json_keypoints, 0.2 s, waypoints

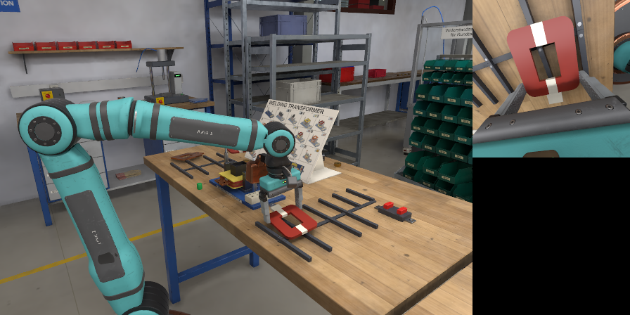R 389 -272 42, 11 -4 -99, -92 37 -12, 104. Base. Camera -354 -732 495, 72 62 -31, 64 -77 -3
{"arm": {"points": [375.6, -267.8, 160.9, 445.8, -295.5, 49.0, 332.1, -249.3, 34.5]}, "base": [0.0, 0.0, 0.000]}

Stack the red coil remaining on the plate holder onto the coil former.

{"arm": {"points": [375.4, -268.1, 181.9, 441.1, -293.9, 69.4, 336.1, -252.0, 56.1]}, "base": [-0.1, -0.5, 0.000]}
